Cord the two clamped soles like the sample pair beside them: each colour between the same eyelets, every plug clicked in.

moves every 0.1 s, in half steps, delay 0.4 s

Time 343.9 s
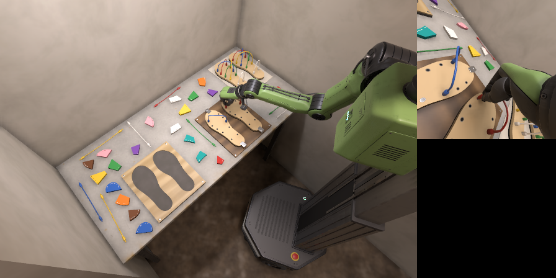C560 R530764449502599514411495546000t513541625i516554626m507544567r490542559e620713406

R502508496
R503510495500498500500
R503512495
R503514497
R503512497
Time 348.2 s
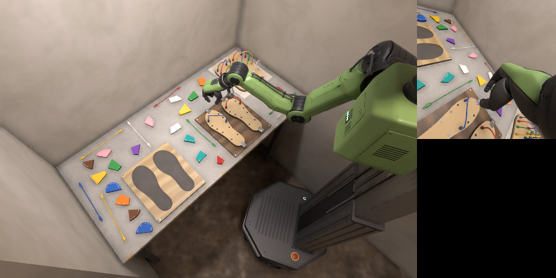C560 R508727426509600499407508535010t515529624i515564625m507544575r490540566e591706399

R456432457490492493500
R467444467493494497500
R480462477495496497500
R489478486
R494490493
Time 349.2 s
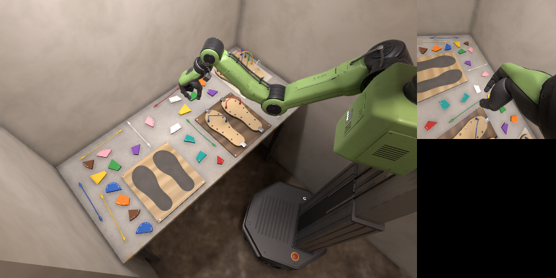C560 R492701410518598488405520523010t515529624i515564625m507544575r490540566e566687395

R501500503 B500500462
B500500449
R503500503 B500500448
B500500458
B500500477
B504500494
R495500496 B515500502
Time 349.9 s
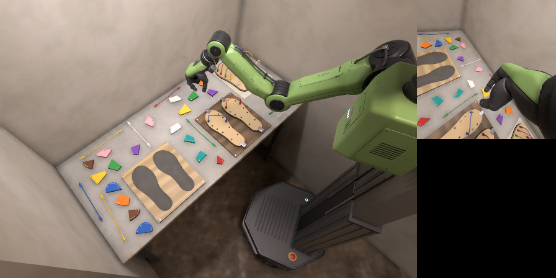C560 R501702426516598486408520534010t515529624i515564625m507544575r490540566e575687403

R496502500 B530500502
B543500501
B553500500
B559500500
B561500500
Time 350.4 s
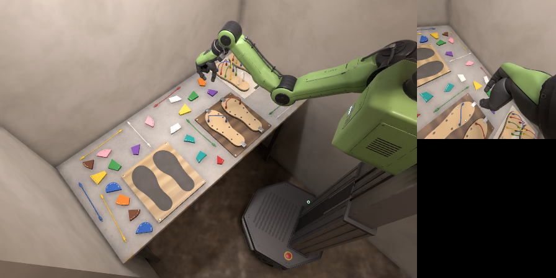C560 R504701434515598485410520539010t515529625i515564625m507544575r490540566e572687408

B558500500
B552500500
B542500500
B529500500
B515500500
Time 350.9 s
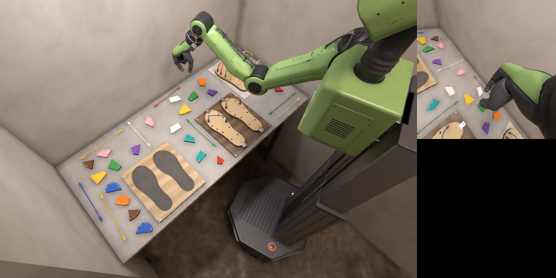C560 R477702449515598485410520539010t515529625i515564625m507544575r490540566e546687423

B504500504
B499500512
B499500522
R496500498 B500500533
B500500543
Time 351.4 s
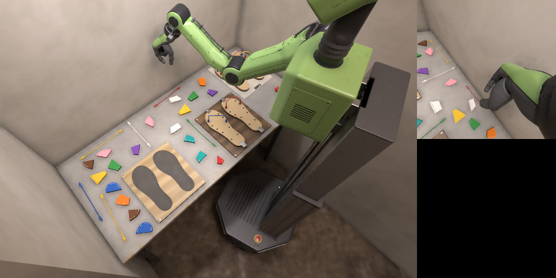C560 R462702458516598485410521539010t515529624i515564625m507544575r490540566e534687430

B500500552
B500500560
R502498496 B500500567
B500500572
B500500576
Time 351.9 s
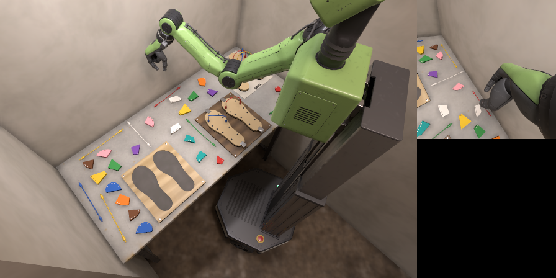C560 R453702443517598486406520529010t515529624i515564625m507544575r490540566e525687422

B500500579
B500500581
B500500581
B500500581
B500500578
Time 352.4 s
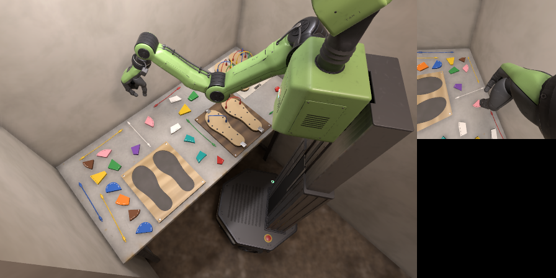C560 R437702405520598491402520504010t515529624i515564625m507544575r490540566e511687402

B500500574
R500500500500500500500 B500500568
B500500562
B500500554
B500500545
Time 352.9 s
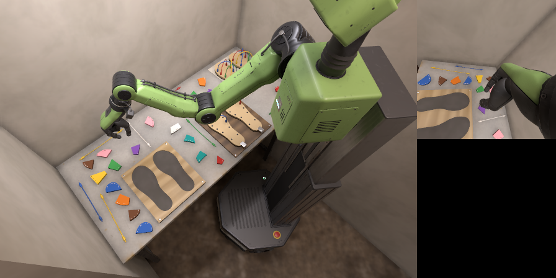C560 R430702358522598498405520475010t515529624i515564625m507544575r490540566e503687378

R502500501 B500500535
R501500503 B500500526
B500500516
R501500503
hold
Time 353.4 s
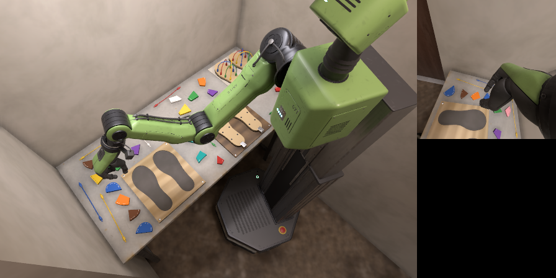C560 R434702326522598502412520456010t515529624i515564625m507544575r490540566e501687362

hold
hold
hold
hold
R500504500
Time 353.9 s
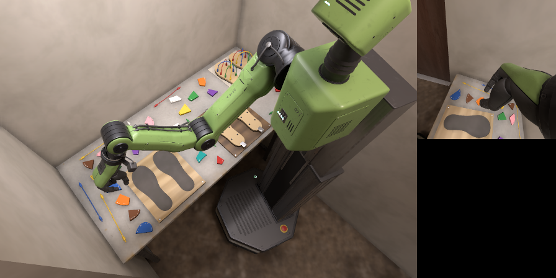C560 R436702320521598503414520453010t515529624i515564625m507544575r490540566e501687360

R500510500e500512500
R500522500e500522500
R500532500e500532500
R500540500e500538500
R500548500e502544501
R500550500e502546501
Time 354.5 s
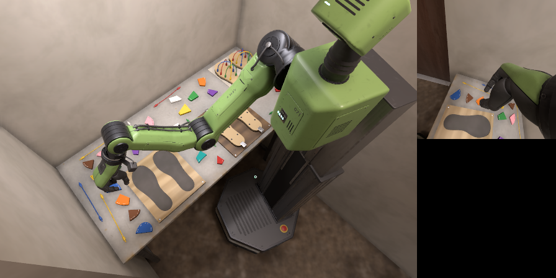C560 R436703321521598503414520453010t515529624i515564625m507544575r490540566e501690360

R500548500e502546501
R500544500e500544500
R500542500e500542500
R500542500e500542500
R500542500e500542500
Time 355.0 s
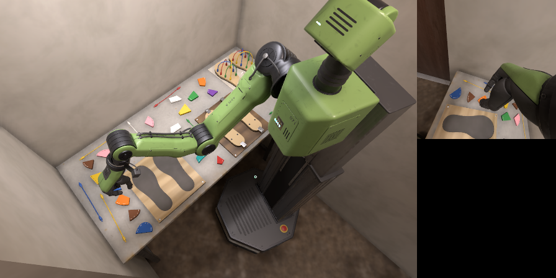C560 R436715321522598503414520453010t515529624i515564625m507544575r490540566e501701360

R500540500e500542500
R500542500e500542500
R500540500e500542500
R500542500e500542500
R500538500e498540499
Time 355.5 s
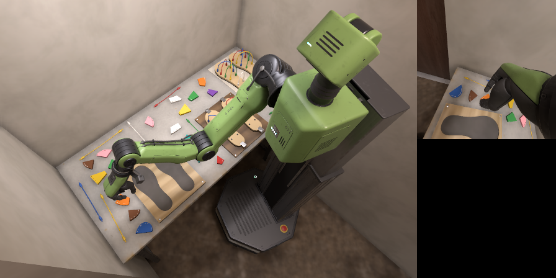C560 R436727321521598503414520453010t515529625i515564625m507544575r490540566e502713360

R500540500e500542500
R500540500e500542500
R500542500e500542500
R500542500e500542500
R500542500e500542500
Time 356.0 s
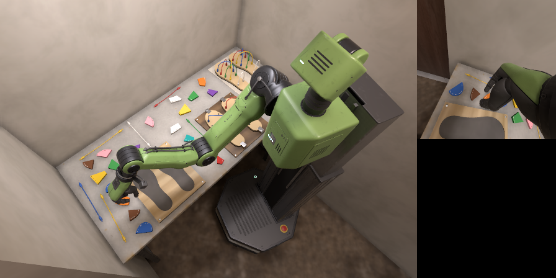C560 R436738321522598503414520453010t515529624i515564625m507544575r490540566e501724360

R500544500e500542500
R500542500e500542500
R500540500e500542500
R500534500e498540499
R500526500e496534498
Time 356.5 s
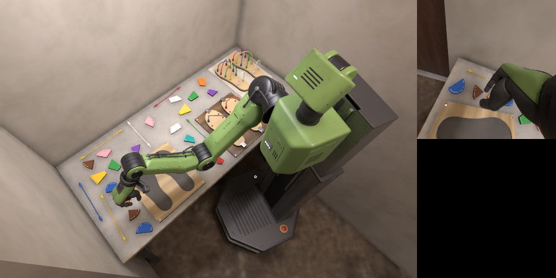C560 R436749321521598503414520453010t515529624i515564625m507544575r490540566e501735360

R500516500e496522498
hold
hold
hold
hold
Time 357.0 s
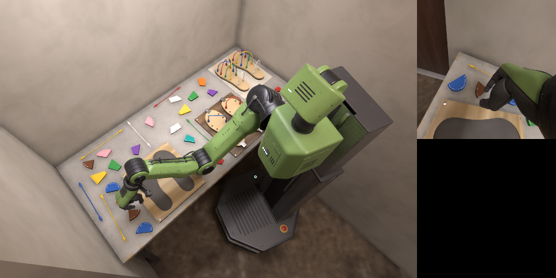C560 R436758321522598503414520453010t515529624i515564625m507544575r490540566e501744360

hold
Rt500499500i499503501
Rt500489502i499513503
Rt500475502i499528502
Rt500465499i500535498
Rt501469497i501528496
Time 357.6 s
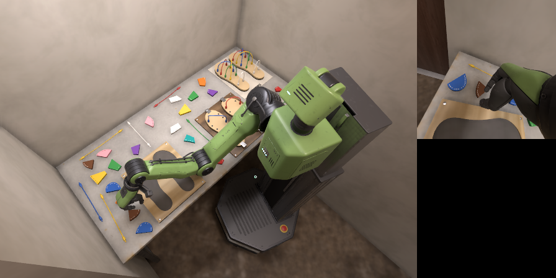C560 R436759321521598503414520453011t515529624i515565625m507544575r490540566e501744360

hold
hold
hold
hold
hold
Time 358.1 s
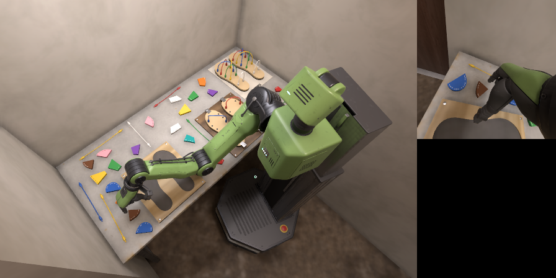C560 R436759321521598503414520453068t515490624i515603625m507544575r490540566e501744360

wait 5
R495506482499496502500t500505501i500499500
R491510463497494501500t500509503i500495502m500500499r500500499
R487516441495490502500t500503501i500498501r500500501
R484520429493486506500
R485520432495486506500r500500501
R489516442495490506500
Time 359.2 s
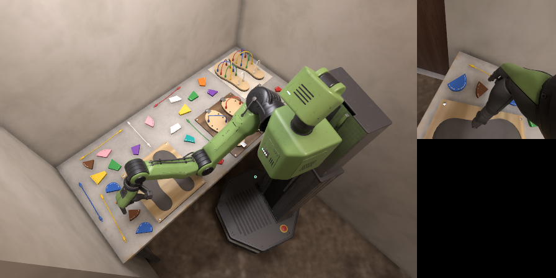C560 R435760318521598503415520451067t516490624i515602625m507544575r490540566e501743358

R494512460496492505500
R497506472496494505500
R497502483
R499502493
R499502497
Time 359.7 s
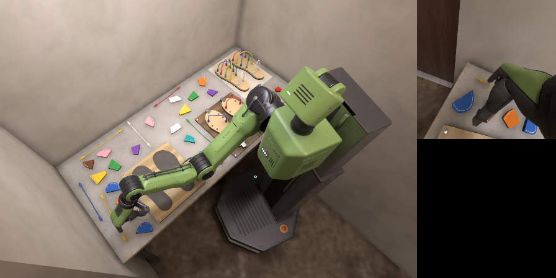C560 R432764302517599501420514442065t515492624i515600626m507544574r490540567e501738351

hold
hold
hold
R496510494
R490522489500498500500
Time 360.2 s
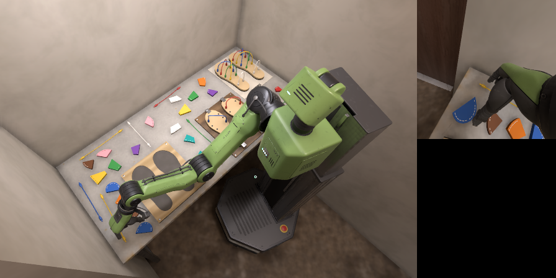C560 R431765299515599500421512440065t515492624i515600626m507544574r490540567e501738350

R492530488
R497532492
R500526496
R500516500
R502508501
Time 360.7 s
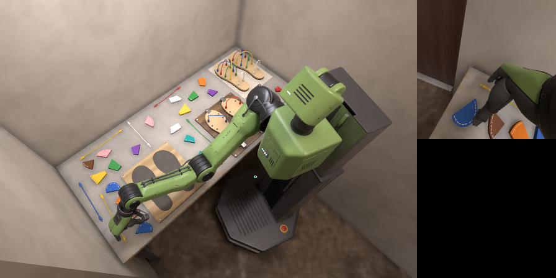C560 R430769297515599500421512440065t515492624i515600626m507544574r490540567e500737350

R502504501
R504502502
R505500504
R510500507
R511500510
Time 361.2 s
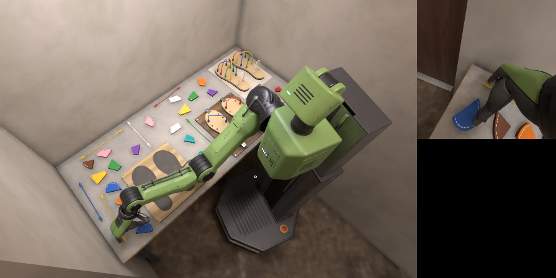C560 R430773297515599500421512440065t515492624i515600626m507544574r490540567e501738350

R512500508
R508500506
R505500503
R504496502
R500478500
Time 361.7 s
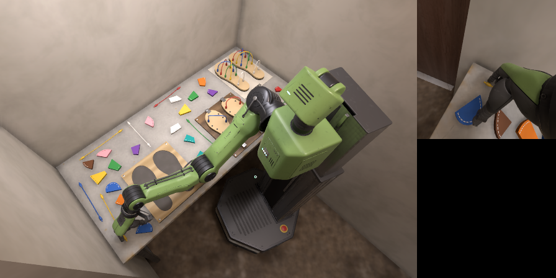C560 R432773298515599500421512440065t515492624i515600626m507544574r490540567e503741351

R496462498
R497470497
R499490497
hold
hold
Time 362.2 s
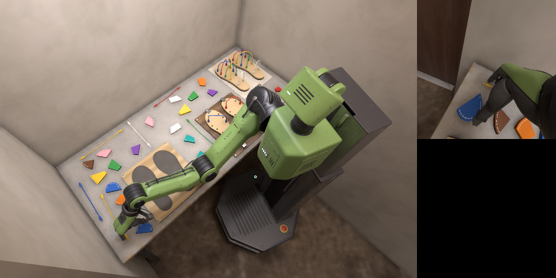C560 R433769299515599499421512440065t515492624i515600626m507544574r490540567e503740351

R498500499499498502500t500504500i500498500
R498500499501496503500t500512500i500491500
R499500497500496504500t500512499
R497500497t500510495
R497500497500496504500t500510488i500494490
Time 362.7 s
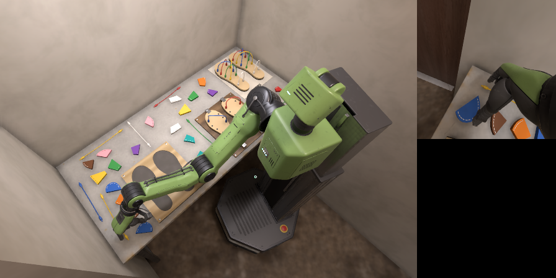C560 R432768298515599500421512439064t515493624i515599626m507544574r490540567e502739351

R497500497500496504500t500511483i500490485
R497502497500496504500t500510487i500489483
R495502496500496504500t501512492i501490489
R495502496500494504500t501510498i501490496
R494502493501494507500t501511499i501490499
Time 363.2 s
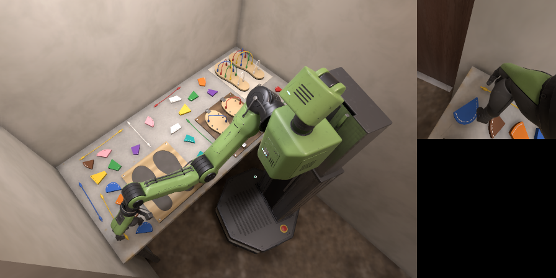C560 R431768298512599500423509436036t516512614i515583618m507544574r490540567e502739350

R494502493501492507500t500500499i500499500r500500499
R494502493501492507500t500500499i500499499m500500498r500500498
R494502493501494507500t500499500i500495500m499500500r500500499
R494504493499494506500t500502500i500495500
R496504494499496506500t501504500i501495500r500500501
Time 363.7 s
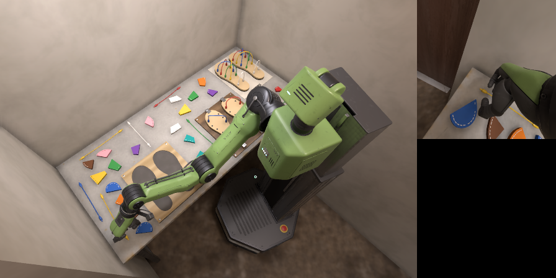C560 R430768296506600501427505432015t517526606i517569608m507544574r490540566e503739350

R497504497500496504500t500501500i500499500m500500501
R499502497500496504500t500503499i500497499m500500499r500500499
R499502497500496504500t500499500i500499500m500500501r500500501
R497504497500496504500t500501500i500497499m501500500r500500499
R497502497500496504500t500501501i500500501m500500501r500500501
